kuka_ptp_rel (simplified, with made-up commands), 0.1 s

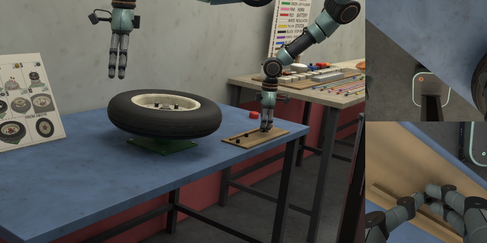R joints -38 37 82 41 -45 -97, 138 -475 33, 0 0 -100, 0 100 0, 1, tips 0 -10 145, 12 7 146, -12 10 146. L joints 50 -15 45 -10 -95 101, 637 90 315, 0 0 -100, 0 -100 0, 126, tips 0 75 145, 12 -74 147, -12 -74 147. Torso joints 939. Base. Camera 506 1303 528, -3 -96 -27, -100 1 9

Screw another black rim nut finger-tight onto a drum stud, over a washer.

R: PTP_REL {A1 -0.01, A2 0.73, A3 2.62, A4 -0.71, A5 -1.84, A6 0.45}
R: GRIP(0.3)
L: PTP_REL {A1 0.05, A2 0.02, A3 -0.10, A4 0.03, A5 0.05, A6 0.01}
